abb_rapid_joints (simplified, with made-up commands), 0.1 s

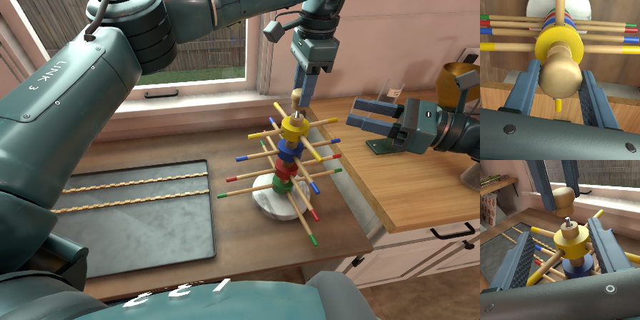R joints 94 46 -110 90 19 37 -113, 542 -55 375, 19 98 -7, 98 -19 0, 56. L joints 104 10 -91 56 -80 98 163, 570 62 375, 1 1 -100, 90 45 1, 40. Torso joints 489. Base. Head 21 45. Camera 105 29 619, 66 25 -71, 36 -93 0
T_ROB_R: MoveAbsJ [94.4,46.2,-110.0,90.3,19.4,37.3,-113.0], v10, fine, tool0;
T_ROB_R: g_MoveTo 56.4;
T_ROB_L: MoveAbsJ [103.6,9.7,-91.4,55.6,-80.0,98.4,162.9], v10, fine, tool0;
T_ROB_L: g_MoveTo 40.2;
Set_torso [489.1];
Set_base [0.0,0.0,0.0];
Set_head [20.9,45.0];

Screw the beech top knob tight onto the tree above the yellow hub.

T_ROB_L: MoveAbsJ [103.3,9.8,-91.5,55.8,-80.2,98.1,162.9], v20, fine, tool0;
T_ROB_L: g_MoveTo 34.3;
Set_base [0.1,0.0,0.0];
Set_head [20.7,45.0];
